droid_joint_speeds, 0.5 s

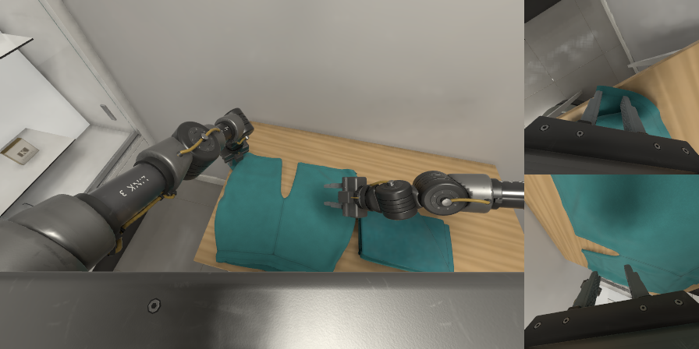R joints 65 61 -110 130 -14 -35 25, 416 -215 158, 44 47 -77, -87 0 -50, 45. L joints 68 -13 -135 18 -52 16 -7, 650 121 18, 16 11 -98, 56 -83 0, 34. Torso joints 875. Base. Head 0 58. Camera 119 0 756, 53 0 -85, 0 -100 0

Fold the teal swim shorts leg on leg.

[0.00, 0.00, 0.00, -0.01, -0.01, 0.01, 0.01, 0.59, -0.02, -0.04, -0.28, -0.02, 0.13, 0.19, 0.20, 0.69, 0.000, 0.000, 0.000, 0.000, 0.00, 0.00]
